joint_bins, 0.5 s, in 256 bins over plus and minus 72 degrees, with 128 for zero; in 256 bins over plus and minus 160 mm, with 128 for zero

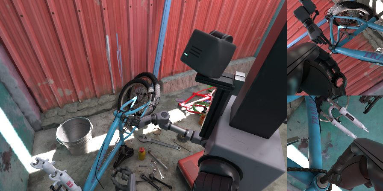R joints -4 4 99 -92 37 8, 543 -134 542, 100 1 0, -1 100 1, 0, tips 14 40 125, 21 49 125, 5 49 124, -11 41 63, -27 38 57. L joints -26 15 110 -66 32 -13, 427 199 515, 100 0 0, 0 100 0, 32, tips 15 -22 124, 22 -69 125, 5 -69 125, -12 -43 56, -28 -40 51. Torso joints 102. Base. Camera 148 463 1335, 35 -69 -64, -89 -46 1

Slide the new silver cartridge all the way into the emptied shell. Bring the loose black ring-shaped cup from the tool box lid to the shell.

132 128 124 128 128 128 1 128 128 128 128 128 128 128 128 128 128 128 127 128 128 127 128 128 128 128 128 128 46 128 128 128 128 128 128 128 128 128 128 128 128 128 128 128 128 128 128 128
